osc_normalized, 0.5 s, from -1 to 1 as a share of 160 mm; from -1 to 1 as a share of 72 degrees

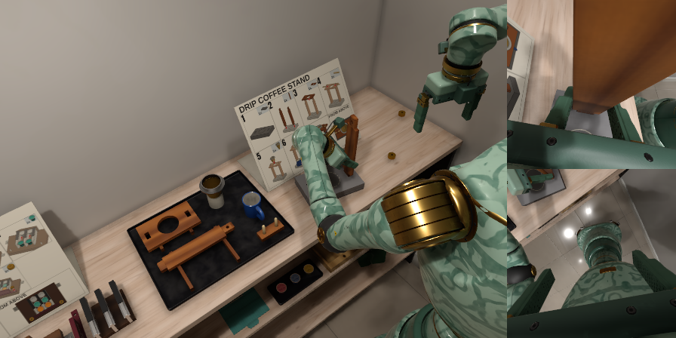R 293 26 1232, 0 0 -100, 0 -100 0, 110. L 511 125 935, 8 -71 -70, -99 -11 -1, 46. Base. Camera -271 561 1824, 68 -11 -72, -25 -96 -9

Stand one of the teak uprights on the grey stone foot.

[0.000, 0.000, 0.000, 0.000, 0.000, 0.000, -1.00, 0.004, 0.001, -0.073, 0.000, 0.000, 0.000, 0.35, 0.000, 0.000, 0.000]
